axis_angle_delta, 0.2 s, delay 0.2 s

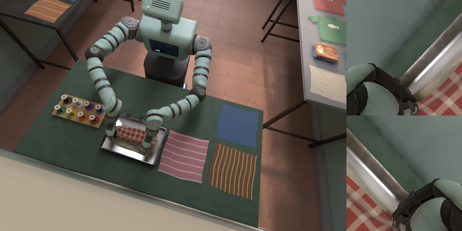R 739 -108 845, 0 0 -100, 100 -3 0, 0, tips 14 39 102, 19 47 105, 7 46 104. L 745 81 845, -1 0 -100, -100 3 1, 0, tips 16 -36 103, 18 -46 106, 6 -40 102. Base. Camera 950 210 1754, -42 -4 -91, -26 96 8

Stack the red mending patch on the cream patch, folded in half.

right position: 1.5 -0.1 -1.7; rotation: -0.09 -0.98 -0.17 0.3; thumb: 0.4 2.9 -2.0; index: -0.3 -2.3 -1.3; middle: -0.2 -1.1 -0.6
left position: 1.6 0.0 -1.7; rotation: 0.15 -0.99 0.00 0.3; thumb: 0.3 -3.4 -2.2; index: -0.3 2.7 -1.6; middle: -0.1 0.6 -0.4
base: 0.0 0.0 0.0
